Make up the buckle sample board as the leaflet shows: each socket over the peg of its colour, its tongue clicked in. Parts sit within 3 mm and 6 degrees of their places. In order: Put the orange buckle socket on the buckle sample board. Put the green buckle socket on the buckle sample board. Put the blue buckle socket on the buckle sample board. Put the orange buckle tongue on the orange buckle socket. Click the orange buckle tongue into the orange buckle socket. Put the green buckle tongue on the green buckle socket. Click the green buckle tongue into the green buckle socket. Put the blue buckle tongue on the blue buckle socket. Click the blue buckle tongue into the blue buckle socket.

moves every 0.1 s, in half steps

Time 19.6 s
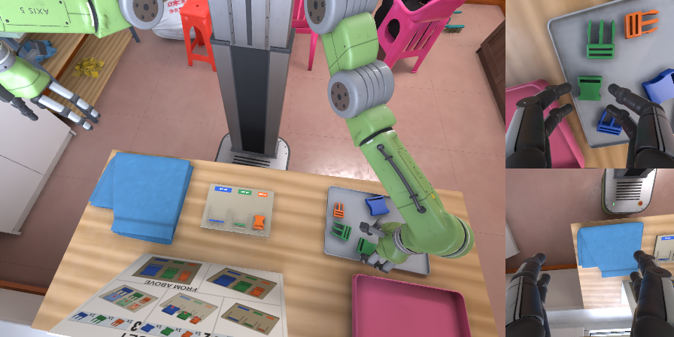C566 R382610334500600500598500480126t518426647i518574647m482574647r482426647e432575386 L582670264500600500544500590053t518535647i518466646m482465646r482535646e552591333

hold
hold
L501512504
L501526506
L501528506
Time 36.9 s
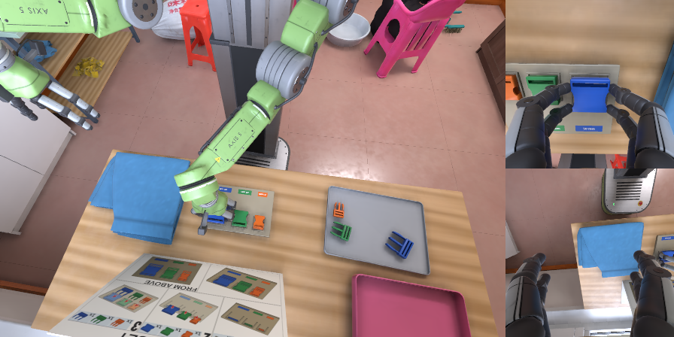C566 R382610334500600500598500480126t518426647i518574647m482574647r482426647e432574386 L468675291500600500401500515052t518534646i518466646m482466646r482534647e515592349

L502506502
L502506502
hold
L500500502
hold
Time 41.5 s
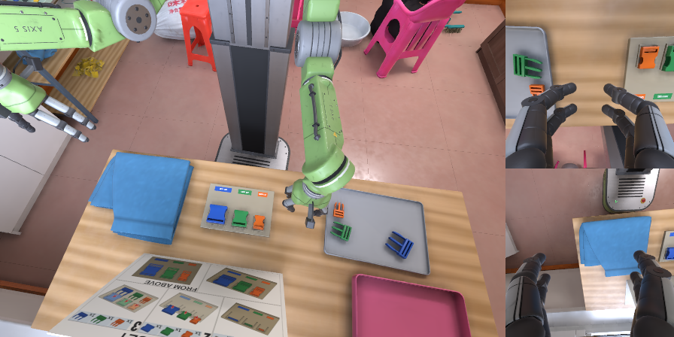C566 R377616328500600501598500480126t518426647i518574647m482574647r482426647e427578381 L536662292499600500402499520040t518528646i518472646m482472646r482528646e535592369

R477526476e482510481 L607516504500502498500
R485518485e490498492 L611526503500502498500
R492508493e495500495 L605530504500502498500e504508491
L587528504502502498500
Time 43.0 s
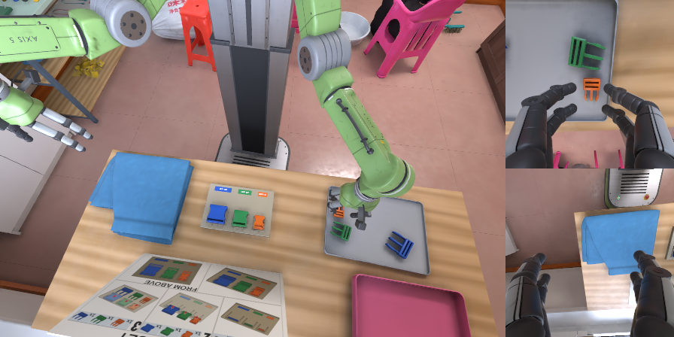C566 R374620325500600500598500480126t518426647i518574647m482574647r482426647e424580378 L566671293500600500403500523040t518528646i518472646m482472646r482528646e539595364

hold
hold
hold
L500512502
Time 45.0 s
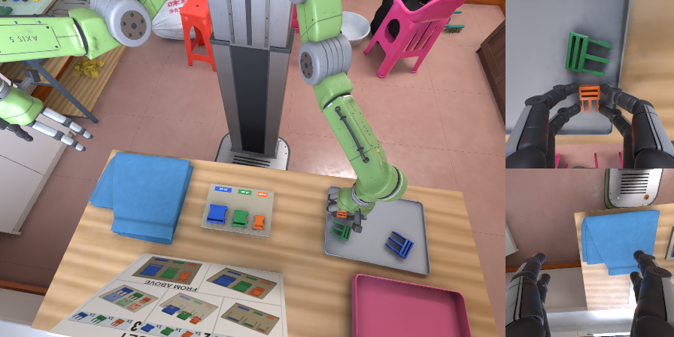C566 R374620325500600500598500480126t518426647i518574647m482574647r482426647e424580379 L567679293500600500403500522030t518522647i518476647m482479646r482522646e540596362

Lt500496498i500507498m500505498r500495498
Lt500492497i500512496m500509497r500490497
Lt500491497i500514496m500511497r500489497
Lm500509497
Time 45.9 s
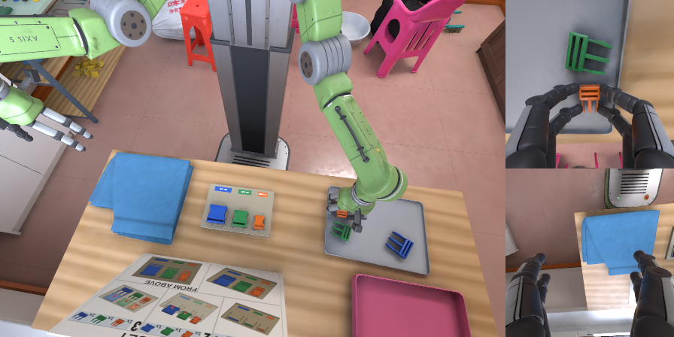C566 R374620325500600500598500480126t518426647i518574647m482574647r482426647e424580379 L567678293500600500403500523027t518521646i518477646m482482645r482520646e540596362

Re500498500 L496470501500506500500e497502507
L492458500500512500500
L482460502500526500500
L470466504500542500500
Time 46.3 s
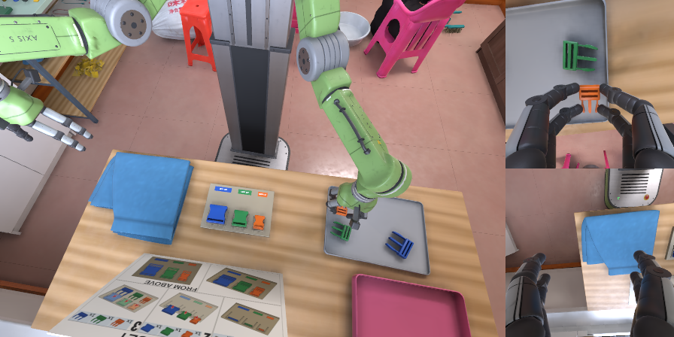C566 R374620325500600500598500480126t518426647i518574647m482574647r482426647e424579379 L564671293500600500407500537027t518521646i518477646m482482645r482520646e538596364

L454474506500562502500
L444478504502576502500
L440484505502582500500
L440488505500586500500
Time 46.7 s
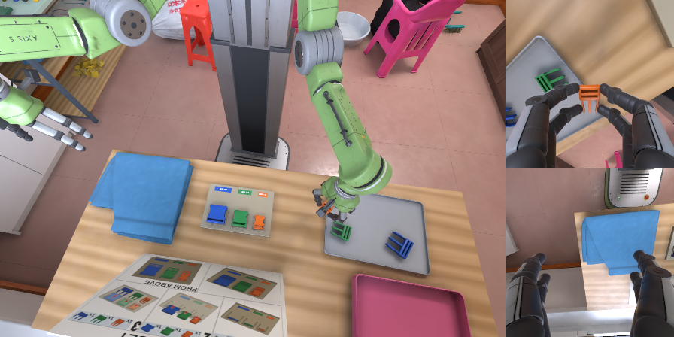C566 R374620325500600500598500480126t518426647i518574647m482574647r482426647e424579379 L552666294501600500442501582027t518521646i518477646m482482645r482520646e536595368

L440490505500584502500
L440490507500584502500
L440494507500584502500
L440498507502584502500
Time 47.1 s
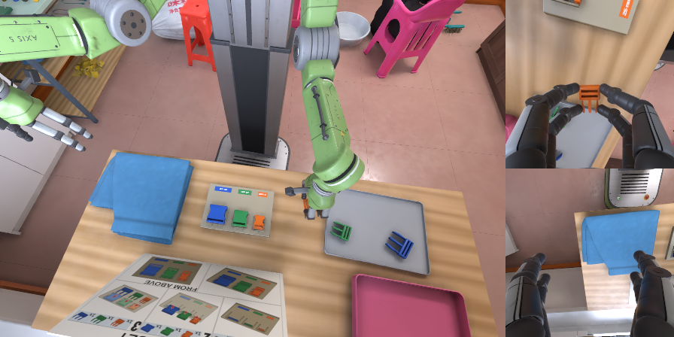C566 R374620325500600500598500480126t518426647i518574647m482574647r482426647e424579379 L538665295500600500502500600027t518521646i518477646m482482645r482520646e535596371

L440500505502584502500
L440502505500584502500
L440504505500584502500
L440508505500586502500
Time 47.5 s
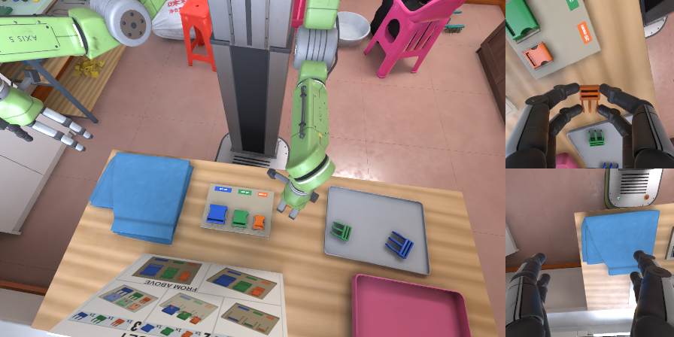C566 R374620325500600500598500480126t518426647i518574647m482574647r482426647e424579379 L525666295501600500562500579027t518521646i518477646m482482645r482520646e535597372

L440510507500584502500
L440512507500584502500
L438516505500584500500
L440518505500582500500
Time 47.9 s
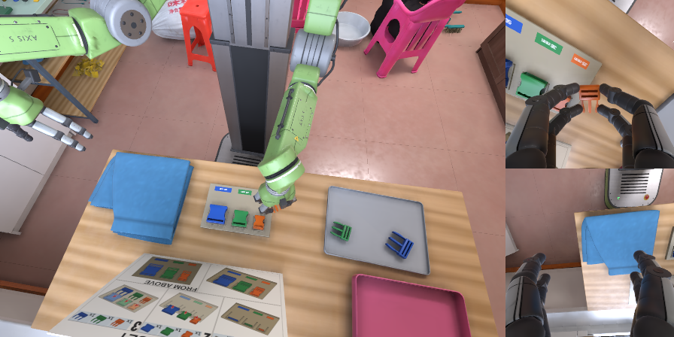C566 R374620325500600500598500480126t518426647i518574647m482574647r482426647e424579379 L511669296501600500596499526027t518521646i518477646m482482645r482520646e534598370

L450518504500570502500
L462516504500556502500
R502498502 L474512503500538502500
L484510503500524502500
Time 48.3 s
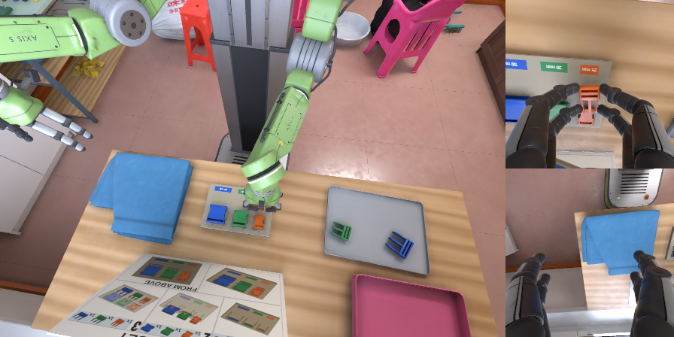C566 R374620325500600500598500480126t518426647i518574647m482574647r482426647e424579379 L503672297500600500599500489027t518521646i518477646m482482645r482520646e533600367

hold
L500502502
hold
hold
L502506500500504500500
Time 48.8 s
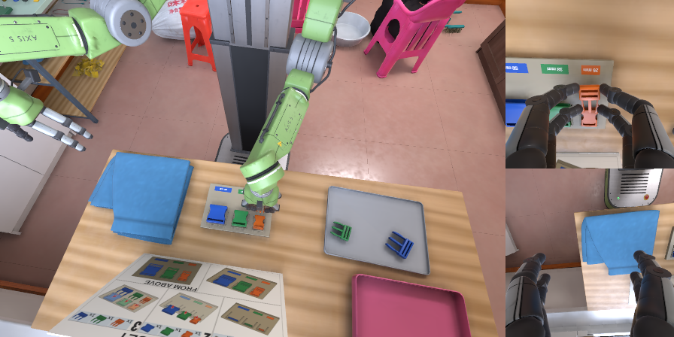C566 R374620325500600500598500480126t518426647i518574647m482574647r482426647e424579379 L503673297500600500599500486027t518521646i518477646m482482645r482520646e532600367

L502514500500508500500
L502516500
L502514498
L501510494
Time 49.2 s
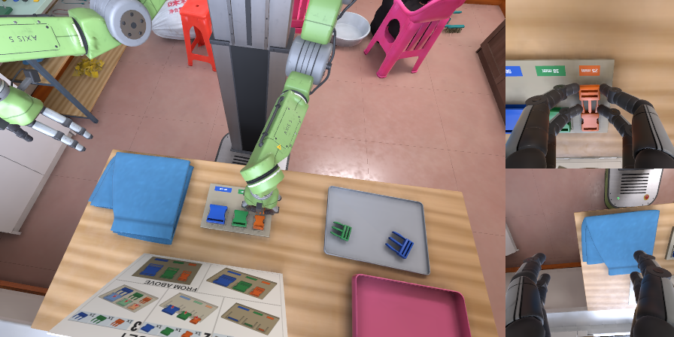C566 R374620325500600500598500480126t518426647i518574647m482574647r482426647e424579379 L503676296500600500599500483027t518521646i518477646m482482645r482520646e532600366

L500504492t500494498i500510497m500506498r500493498
L501500494t500498499i500503499m500502499r500498499
Lt500501500i500499500m500499500r500501500
Lt500501500i500499500m500499500r500501500
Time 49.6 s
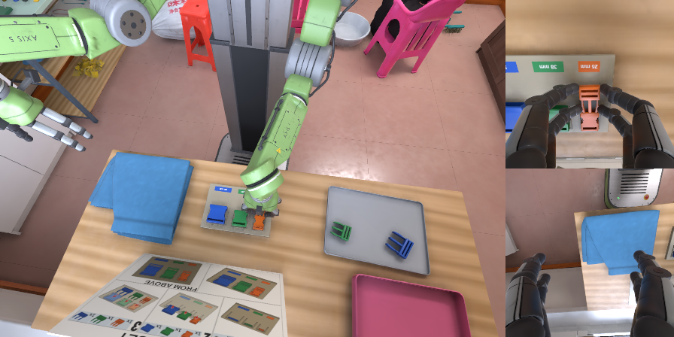C566 R374620325500600500598500480126t518426647i518574647m482574647r482426647e424579379 L503677294500600500599500483029t518522646i518476646m482481645r482521646e531600365

Lt500502500i500498500m500498500r500502500
Lt500502500i500498500m500498500r500502500
Lt500503500i500497500m500497500r500503500
Li500498500m500496500r500503500
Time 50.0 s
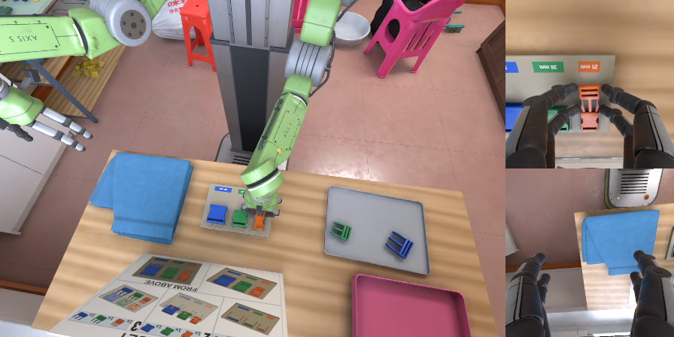C566 R374620325500600500598500480126t518426647i518574647m482574647r482426647e424579379 L503677295500600500599500483034t518524646i518474646m482479645r482523646e532600365

Lt500502500i500499500m500496501r500503500
Lm500496501
L500498502t500501500r500502500
L502488508500496500500
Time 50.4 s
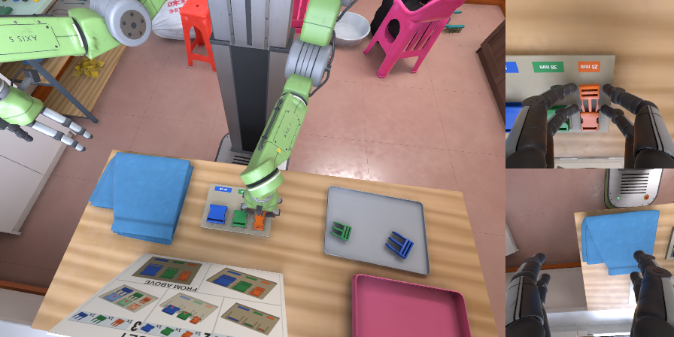C566 R374620325500600500598500480126t518426647i518574647m482574647r482426647e424579379 L503677295500600500599500483037t518526646i518473646m482475646r482526646e532600365

L503480516500494500500t500498500i500502500m500502500r500498500
L506480527t500492500i500508500m500508500r500492500
L508488539500498500500t500489500i500511500m500511500r500489500
L508494545t500489500i500511500m500511500r500489500
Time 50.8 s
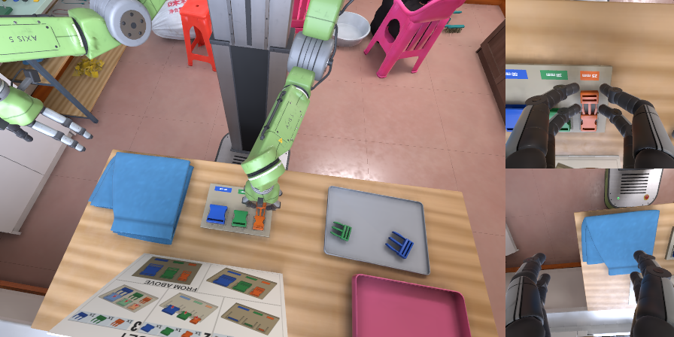C566 R374620325500600500598500480126t518426647i518574647m482574647r482426647e424579379 L504673300500600500599500486025t518520646i518479646m482480646r482521646e534600370

L508502547t500499500i500502500m500502500r500498500
L505510534t500496499i500507498m500507498r500493498
L504514518t500497500i500504500m500503500r500497500
L503514505t500497499i500503499m500503499r500497499
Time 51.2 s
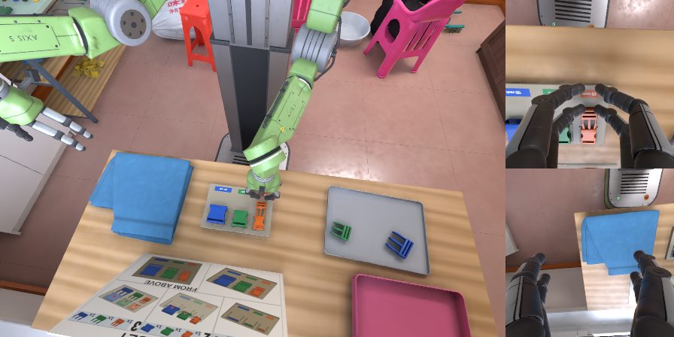C566 R374620325500600500598500480126t518426647i518574647m482574647r482426647e424579378 L504675307500600500599500486011t518514646i518486646m482487645r482513645e536600376

L501512496t500495498i500506498m500506498r500494498
L499506484t500501501i500499501m500498501r500502501
L497502476t500498500i500503500m500502500r500498500
L496500472t500496499i500506498m500506498r500494498
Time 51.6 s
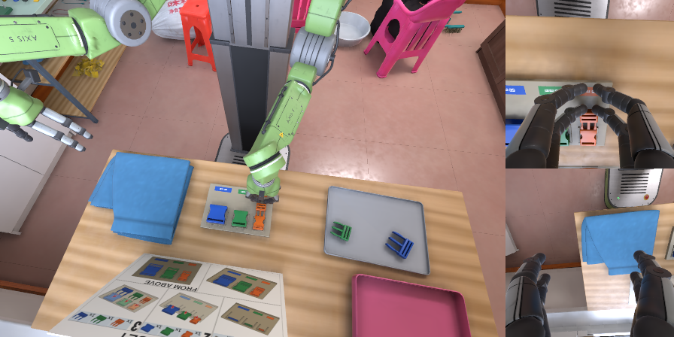C566 R374620325500600500598500480126t518426647i518574647m482574647r482426647e424579378 L504677304500600500599500486008t518512646i518488646m482489646r482512645e535600373

L496498472t500501500i500499500m500499500r500501500
L496498472t500498499i500503499m500503499r500497499
L497500474t500496499i500506498m500506498r500494498
L497500478t500493497i500510496m500509497r500492497
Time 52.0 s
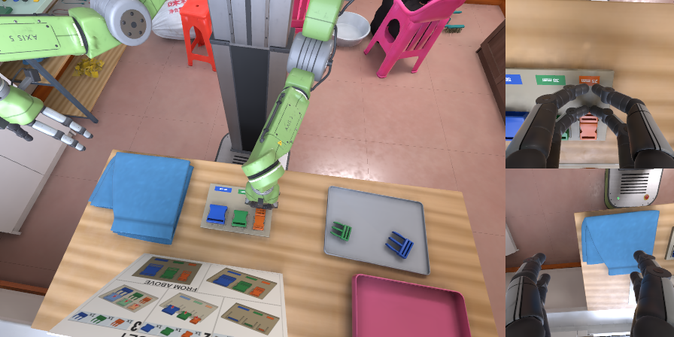C566 R374620326500600500598500480126t518426647i518574647m482574647r482426647e424579379 L504677300500600501599500486000t518509645i518492644m482492644r482508644e533600368

L498500482t500495498i500508497m500508497r500493498
L499498496t500499500i500503499m500505499r500496499
L502498510t500504501i500496501m500498501r500502501
L504498518t500507503i500491503m500493503r500507503
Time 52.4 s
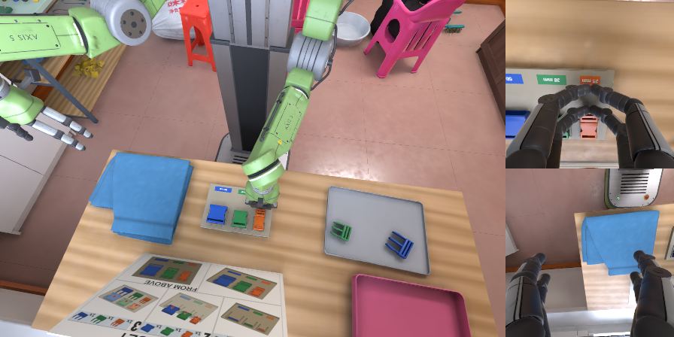C566 R374620325500600500598500480126t518426647i518574647m482574647r482426647e424580379 L503677300500600500599500486000t518508645i518494644m482493644r482507644e533600370

L505498522t500506502m500492503
L504496518m500494502
Lm500497500
hold
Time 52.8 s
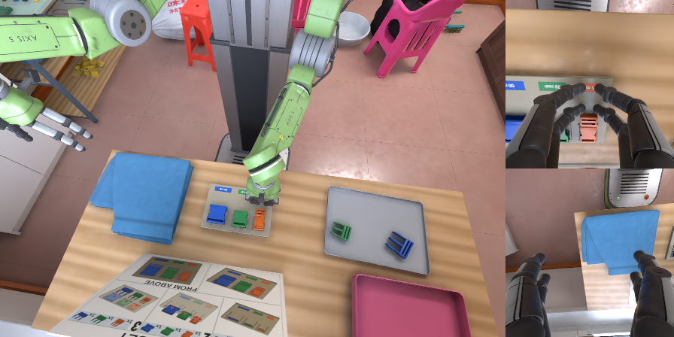C566 R374620325500600500598500480126t518426647i518574647m482574647r482426647e424579379 L504676303500600500599500486012t518514647i518486647m482486647r482513647e535600372

Lr500501500
hold
L500500500
L500500500
